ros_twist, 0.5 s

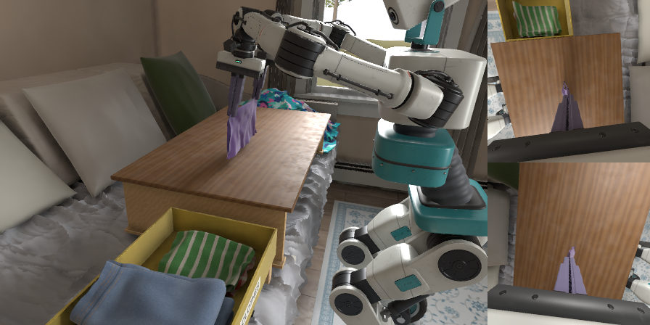R 560 -127 926, 17 0 -99, -99 -3 -17, 2. L 554 127 926, 17 2 -99, 99 2 17, 2. Base. Camera 193 1060 1184, 30 -87 -39, -94 -33 2

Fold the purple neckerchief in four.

right_twist: {linear: {x: 0.000, y: 0.000, z: 0.000}, angular: {x: 0.00, y: 0.00, z: 0.00}}
right_gripper: {position: 0.000}
left_twist: {linear: {x: 0.000, y: 0.000, z: 0.000}, angular: {x: 0.00, y: 0.00, z: 0.00}}
left_gripper: {position: 0.001}
cmd_vel: {linear: {x: 0.000, y: 0.000}, angular: {z: 0.000}}
